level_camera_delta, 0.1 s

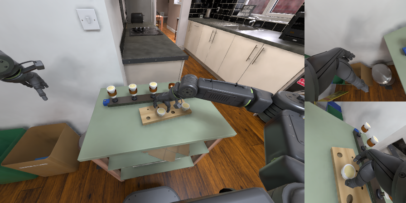R 51 409 363, 0 100 1, -86 -1 51, 57, tips 13 4 104, 20 75 105, 5 74 105, -8 34 55, -18 33 50. L -447 268 329, 0 100 0, 61 0 -80, 81, tips 13 10 103, 18 -89 104, 3 -90 105, -11 -90 102, -24 -88 86. Base. Head -9 44. Camera 489, 0 70 71, 100 0 0

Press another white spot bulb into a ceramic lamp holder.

R499510500500500500494t500506500i499497500m500497500r500500500l501500500 L500500500 B500500500 E499500
